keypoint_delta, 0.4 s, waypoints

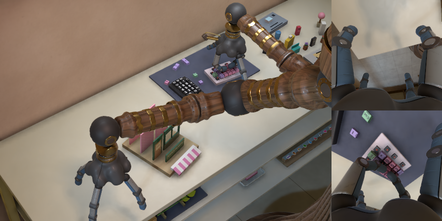R 304 1423 1642, 0 100 0, 87 0 49, 9, tips 0 -13 163, 142 0 161, 0 15 163, -140 0 163. L -131 1312 921, 0 100 0, 39 0 92, 195, tips 0 110 179, 110 0 179, 0 -110 179, -110 0 179. Base. Camera 1469, 2 72 70, 100 -3 0

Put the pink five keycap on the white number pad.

R500503501504501501496501497t500502499i500500500m499500500r500500500 L500500500500500500500500500 B500500500
